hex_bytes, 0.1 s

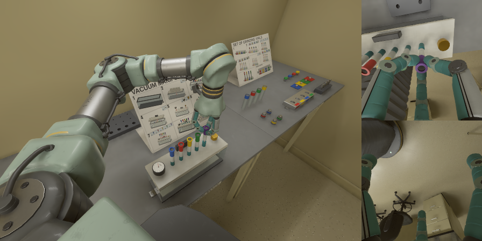R 529 171 -80, 0 100 0, 89 0 -45, 142, tips 0 -84 145, 73 42 146, -72 42 146. L 88 405 395, 0 100 1, 56 -1 83, 9, tips 0 12 146, 11 -6 146, -11 -6 145. Base. Head 35 42. Camera 612, 0 68 74, 100 0 0

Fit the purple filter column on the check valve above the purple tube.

8008008008008008000008008008008008008008008008007FC7FF824800800800FFF800800800800800800800800800800800800800800
